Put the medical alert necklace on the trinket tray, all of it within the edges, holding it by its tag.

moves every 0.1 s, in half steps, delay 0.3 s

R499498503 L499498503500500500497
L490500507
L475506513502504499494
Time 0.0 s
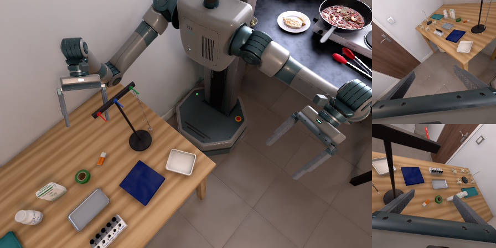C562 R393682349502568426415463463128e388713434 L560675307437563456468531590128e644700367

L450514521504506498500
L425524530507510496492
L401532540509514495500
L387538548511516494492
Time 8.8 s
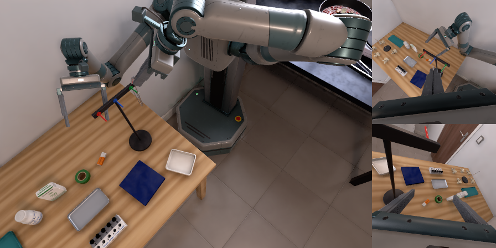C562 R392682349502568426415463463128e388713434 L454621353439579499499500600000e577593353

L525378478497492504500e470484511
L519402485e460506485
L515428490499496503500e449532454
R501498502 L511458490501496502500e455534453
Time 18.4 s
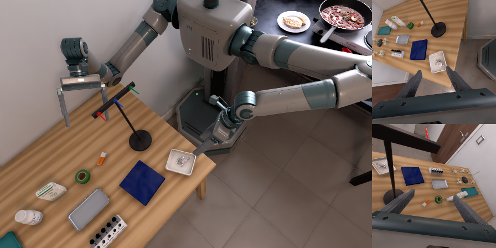C562 R393682349502568427415463463128e388713434 L497703332444582485531537587080e616625347

hold
hold
hold
hold
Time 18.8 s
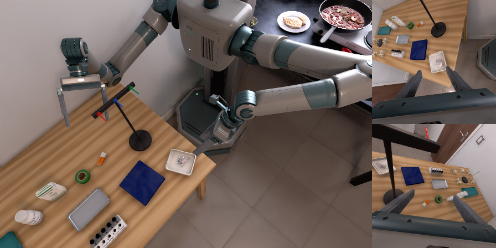C562 R393682349502568427415463463128e388713434 L497703332445582485531537587080e616625347

hold
hold
hold
hold
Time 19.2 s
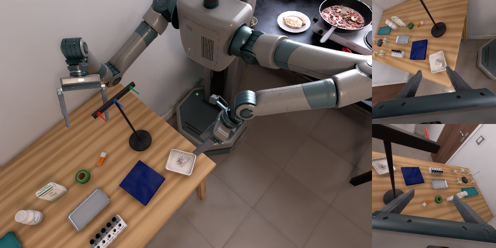C562 R393682349502568427415463463128e388713434 L497703332445582485531537587080e616625347

hold
hold
hold
hold
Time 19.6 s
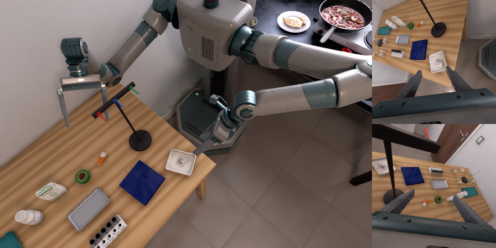C562 R393682349502568427415463463128e388713434 L497703332445582485531537587080e616625347

hold
hold
hold
hold
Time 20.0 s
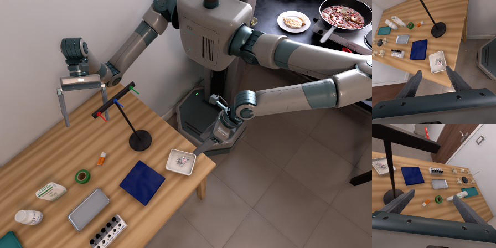C562 R393682349502568427415463463128e388713434 L497703332445582485531537587080e616625347

hold
hold
hold
hold
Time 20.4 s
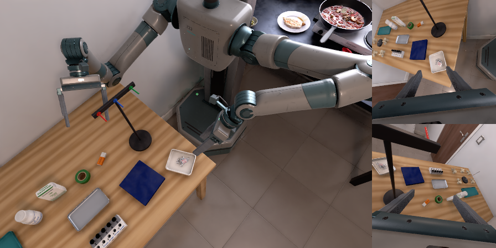C562 R393682349502568427415463463128e388713434 L497703332445582485531537587080e616625347

done
